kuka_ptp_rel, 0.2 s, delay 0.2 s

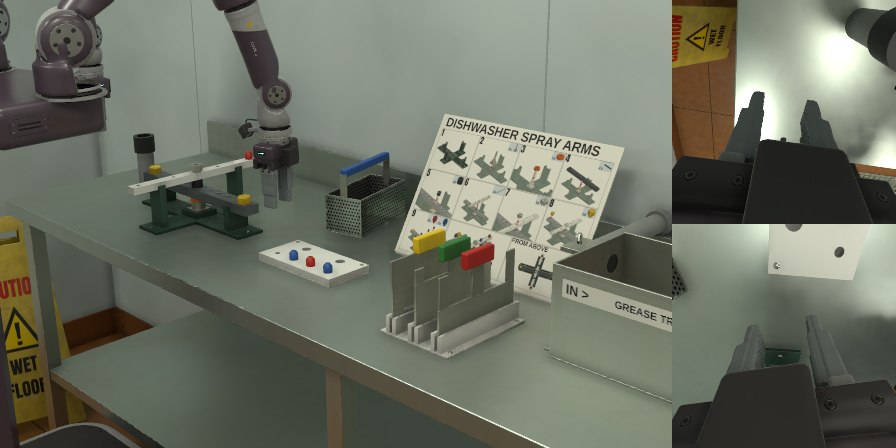R joints 26 42 38 82 2 19 47, 410 -359 886, 1 1 -100, -97 -26 -1, 42. L joints 23 35 27 103 1 15 -24, 386 326 939, 0 0 -100, 0 -100 0, 38. Torso joints 820. Base. Camera -827 -1891 1494, 64 70 -32, 73 -68 -2

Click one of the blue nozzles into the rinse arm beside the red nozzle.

R: PTP_REL {A1 6.13, A2 2.50, A3 -0.68, A4 -2.37, A5 0.01, A6 0.58, A7 -6.14}
